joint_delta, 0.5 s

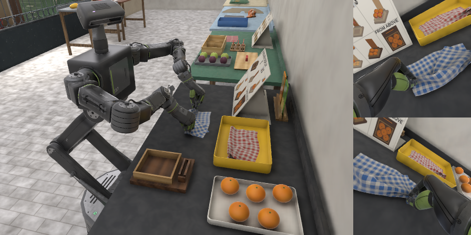R joints 88 29 -102 121 -138 73 -79, 436 -6 28, 0 17 -98, 100 9 1, 0, tips 16 38 124, 16 53 125, 6 45 63, -11 43 56, -22 41 51. L joints 81 64 -91 133 50 -71 91, 414 192 42, -4 -23 -97, -98 -19 9, 0, tips 15 -38 125, 17 -51 126, 6 -45 63, -10 -43 56, -22 -42 51. Torso joints 327. Base. Camera 753 -1001 711, -30 81 -51, 94 34 -2

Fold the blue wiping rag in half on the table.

Rt500508498i501492497m500500500r500500500l500500500 L478493483482445525510500t502481494i503514494m500500501r500500500l500500500 B500500500
